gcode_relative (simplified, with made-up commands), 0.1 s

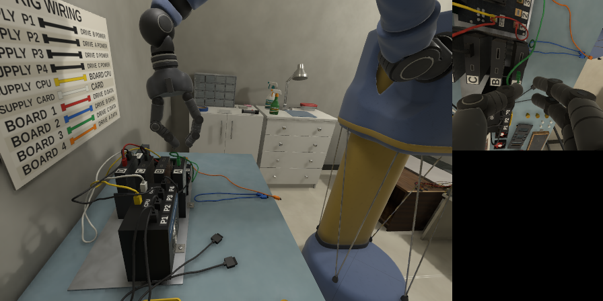R 278 -972 1030, 13 21 -97, -19 97 18, 14, tips 0 -19 176, 15 18 178, -15 17 178. Base. Camera 787 -902 1231, -91 9 -41, 7 100 7

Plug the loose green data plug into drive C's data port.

G91 G1 X0.0 Y-1.1 Z-0.8 A-0.1 B0.2 C-4.2 S13.7
